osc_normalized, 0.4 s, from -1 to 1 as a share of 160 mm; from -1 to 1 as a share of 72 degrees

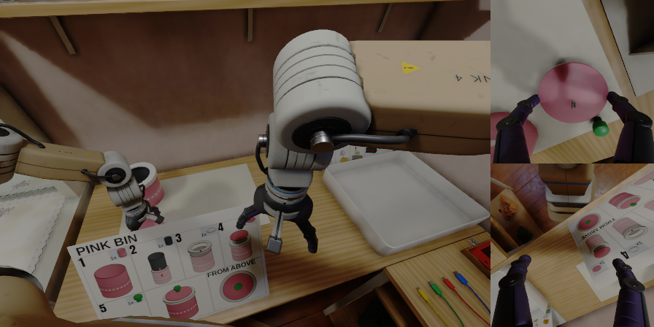R 282 32 303, 0 0 -100, 0 100 0, 126, tips 0 -74 146, 0 74 147. L 289 455 29, -1 9 -100, -100 -9 1, 105, tips 0 63 146, 0 -59 147. Base. Camera 94 30 680, 67 23 -70, 32 -95 0

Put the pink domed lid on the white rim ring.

[0.000, 0.000, 0.000, 0.000, 0.000, 0.000, -1.00, 0.000, 0.000, 0.000, 0.000, 0.000, 0.000, 0.009, 0.003, 0.221, 0.000, 0.000, 0.000, -0.41, 0.000, -0.032, -0.003, 0.000, 0.057, -0.003, 0.000, 0.000, 0.000]
